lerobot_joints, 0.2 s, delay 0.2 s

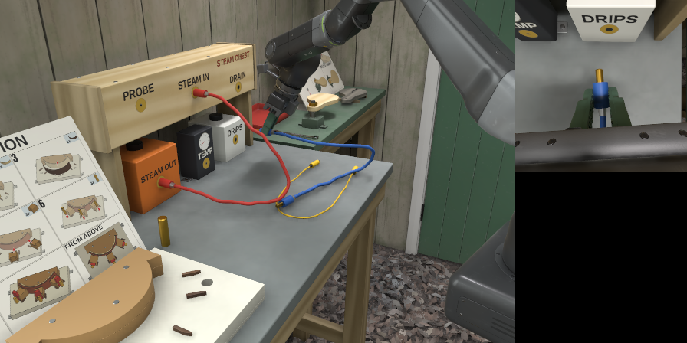R joints 8 61 50 19 47 -41, 804 -112 104, 41 18 -89, 39 -92 0, 19. Torso joints 519. Base. Camera -48 718 497, 67 -62 -40, -69 -72 -3
{"j1.pos": 7.8, "j2.pos": 61.3, "j3.pos": 49.7, "j4.pos": 18.5, "j5.pos": 47.1, "j6.pos": -40.7, "grip.pos": 17, "t1.pos": 518.8, "forward.pos": 0.0, "left.pos": 0.0, "turn_left.pos": 0.0}

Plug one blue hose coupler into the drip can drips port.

{"j1.pos": 5.7, "j2.pos": 69.8, "j3.pos": 39.5, "j4.pos": 13.7, "j5.pos": 45.9, "j6.pos": -29.6, "grip.pos": 0, "t1.pos": 518.9, "forward.pos": 0.2, "left.pos": 0.0, "turn_left.pos": 0.0}
